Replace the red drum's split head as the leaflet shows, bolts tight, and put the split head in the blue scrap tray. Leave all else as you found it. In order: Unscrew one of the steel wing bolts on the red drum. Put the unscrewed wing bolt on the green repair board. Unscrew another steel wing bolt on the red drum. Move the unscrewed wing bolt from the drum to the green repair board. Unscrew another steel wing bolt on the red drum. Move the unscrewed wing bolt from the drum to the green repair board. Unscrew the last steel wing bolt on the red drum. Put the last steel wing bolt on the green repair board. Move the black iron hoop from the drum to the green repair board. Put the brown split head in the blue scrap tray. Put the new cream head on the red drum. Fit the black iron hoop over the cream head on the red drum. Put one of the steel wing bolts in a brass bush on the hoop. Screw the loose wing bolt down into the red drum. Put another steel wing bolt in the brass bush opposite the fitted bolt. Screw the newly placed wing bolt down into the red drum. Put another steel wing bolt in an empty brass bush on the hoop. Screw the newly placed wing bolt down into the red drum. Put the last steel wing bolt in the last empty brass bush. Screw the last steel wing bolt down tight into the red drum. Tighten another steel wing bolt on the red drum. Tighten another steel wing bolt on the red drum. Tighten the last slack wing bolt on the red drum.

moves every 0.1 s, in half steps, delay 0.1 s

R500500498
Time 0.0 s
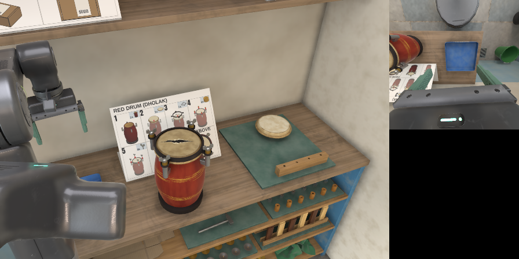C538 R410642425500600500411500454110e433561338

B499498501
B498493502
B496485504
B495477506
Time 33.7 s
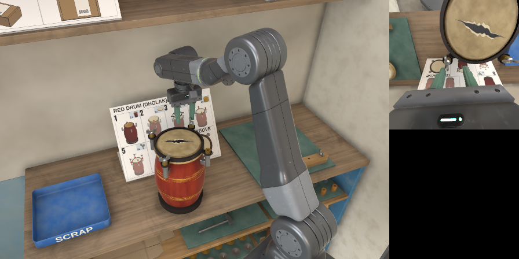C538 R491670483500600500408500460042e533574409

R466498475500518500500
R482498470502518500500
R504498470502520500500
R515498464500520502500
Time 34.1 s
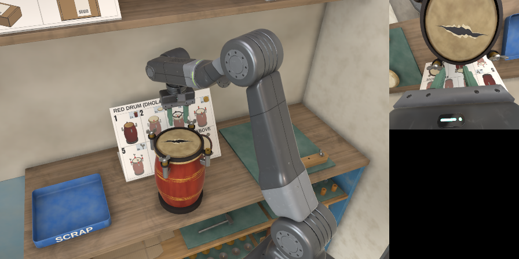C538 R487670478500600501404501474042e533572406

R518498461500518502500
R520498471500518500500
R522498490500520500500
R535500509498520500500
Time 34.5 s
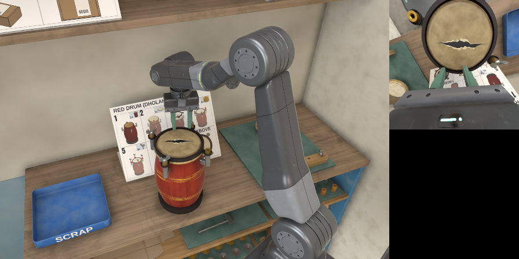C538 R491670472500600501401500488042e536570402

R545500519498520500500
R529500526500520500500
R505498534500518500500
R497498544500518500500
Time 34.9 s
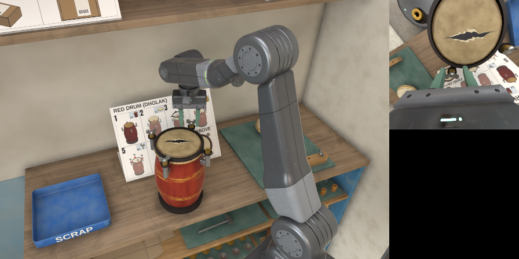C538 R497670478500600500400500502042e537571405

R498498551500518500500
R492498537500518500500
R483498521500518500500
R466498505502518498500
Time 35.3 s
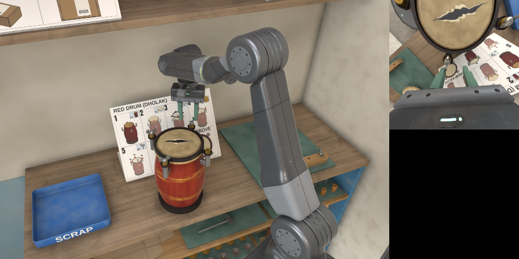C538 R495670486500600499401500516042e534574411

R456498497502520500500
R468498485502520500500
R489500473500518500500
R496498460500518500500
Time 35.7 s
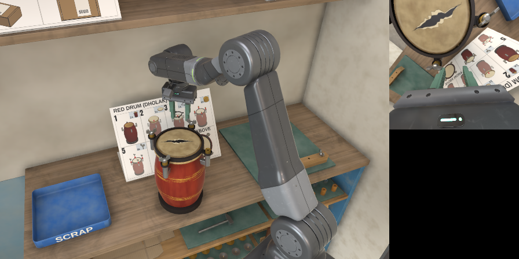C538 R488670484500600500405500530042e531575410

R497498456500520500500
R501498465500520502500
R517500479500518502500
R535500487500518500500
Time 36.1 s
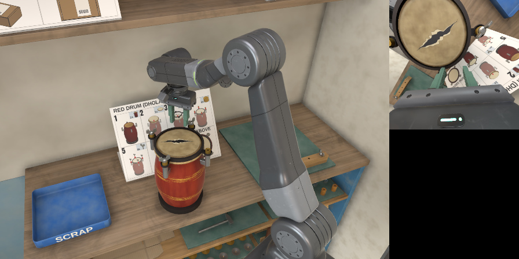C538 R489670478500600500410499544042e534572406

R549498491498520500500
R541498508498520500500
R525498528500518500500
R521500539500518498500
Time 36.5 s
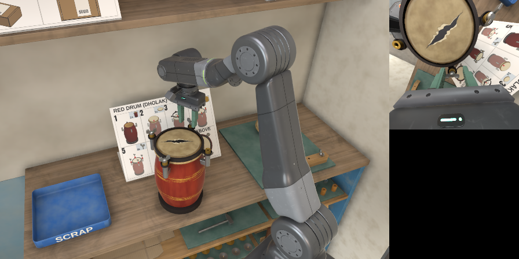C538 R496670479500600500417500556042e537571406

R524500544500518498500
R515498538500520500500
R499498526502520500500
R479498522502518500500
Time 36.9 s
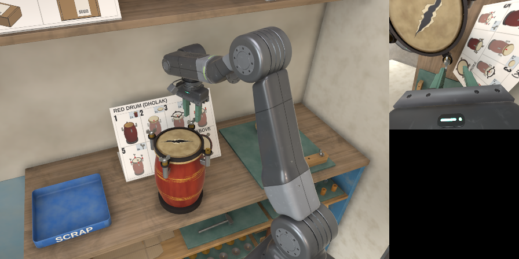C538 R499670487500600500427500568042e536574411

R465498522500518500500
R466498507500518500500
R476498485502518500500
R478498469502518500500
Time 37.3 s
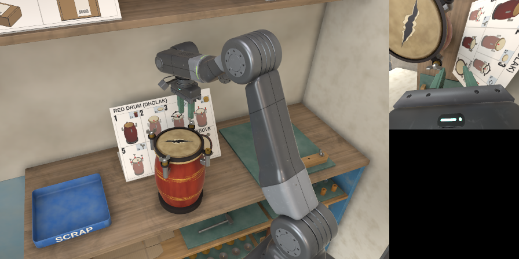C538 R492670489500600500437500577042e532576413

R473498464500520500500
R482498470500520500500
R501498474500518500500
R524498470500518502500
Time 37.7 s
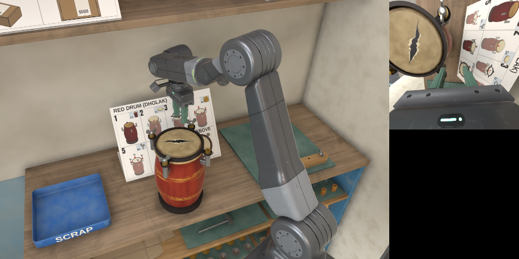C538 R489670483501600500448500586042e532574409

R537498467500520502500
R540498486500520500500
R537498509500518500500
R540500522498518500500
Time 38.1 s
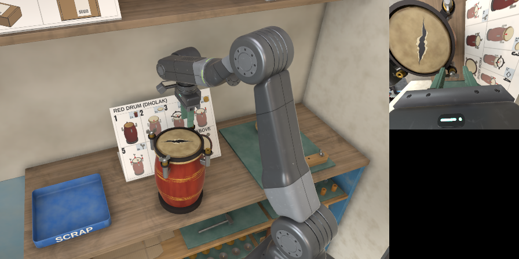C538 R497670480500600500461500592042e537571407

R544500523498518500500
R534498523500520500500
R516496524502520500500
R496498532500518498500
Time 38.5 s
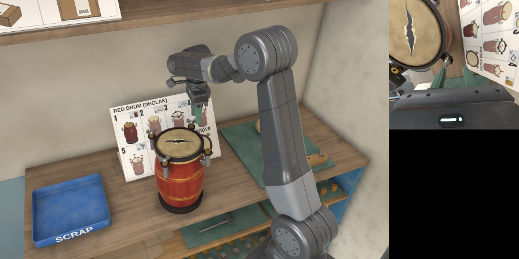C538 R503670486500600500475500597042e539572410

R484498538500518498500
R477500524500518500500
R473500501502520500500
R466498487502520500500
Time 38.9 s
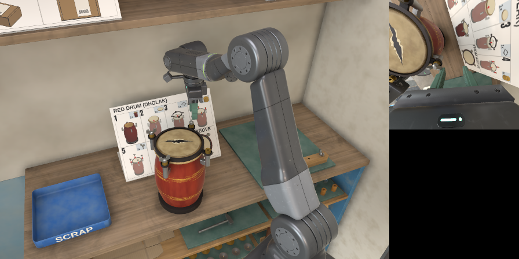C538 R499670491500600500489500599042e535575414

R460498486500518500500
R469498483500518500500
R488500477500520500500
R506498462500520502500
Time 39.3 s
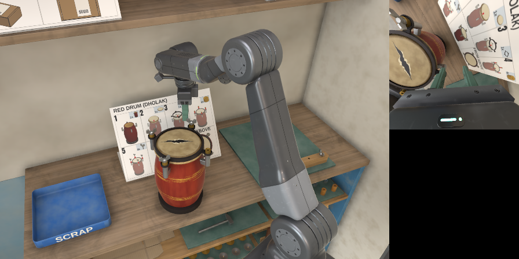C538 R493670488501600500504500600042e533575412

R516498452500518502500
R526498464500518500500
R535498487500518500500
R546498495500520500500
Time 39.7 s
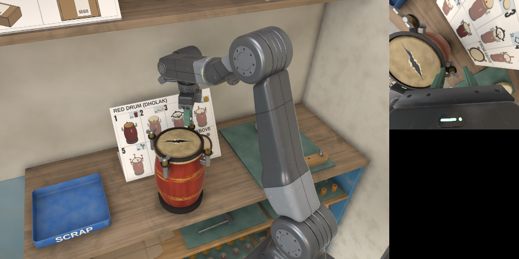C538 R498669481500600500518500598042e537571407

R550498496500518500500
R538498502500510500500
R514500509
R480500496
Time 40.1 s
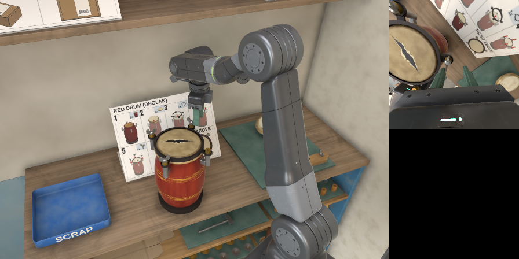C538 R505669482500600500526500597042e540570407

R455498481
R465498481
hold
hold
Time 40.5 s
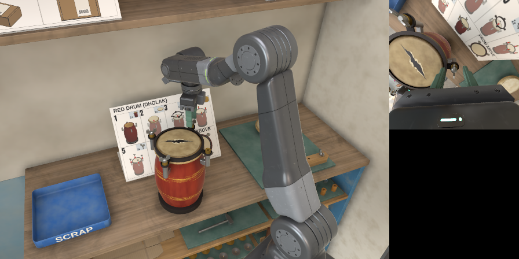C538 R499669479500600500526500597042e538570405

R500498498
hold
hold
hold
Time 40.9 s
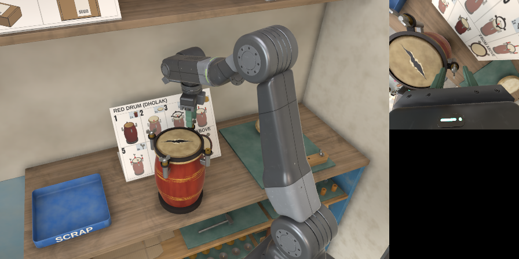C538 R499669479500600500526500597042e538570405

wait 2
R502498498500500500460
R502500498500500500460
R502500498500500500460
hold
R500498498
R500498498500500500475
hold
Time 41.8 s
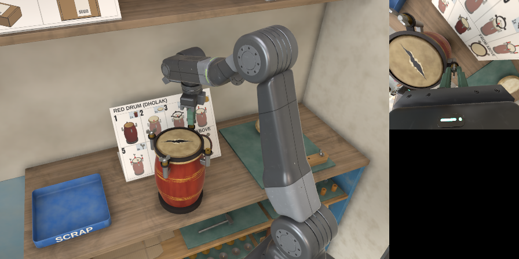C538 R499670479500600500526500597013e538570406

hold
R500498498500476500500
R500498498500430500500
R500498498500400500500
R500498498500390500500
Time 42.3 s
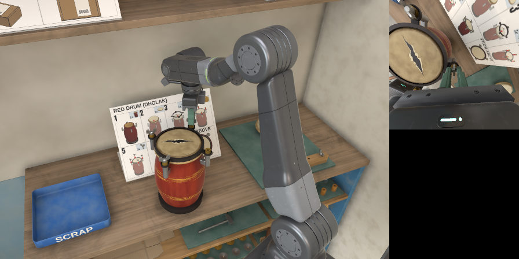C538 R499670480500600500492500600013e538570406

R500498498500390500500
R500498498500390500500
R500498498500388500500
R500498498500388500500
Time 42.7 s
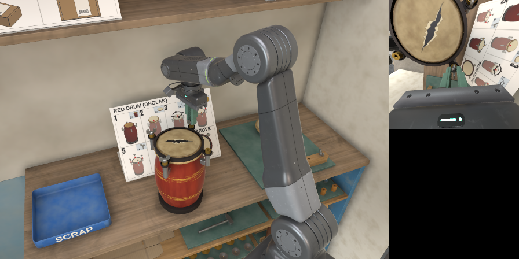C538 R498669480500600500421500561013e538571406

R501498496500390500500
R501498496500390500500
R500496498500414500500
R502488498500458500500
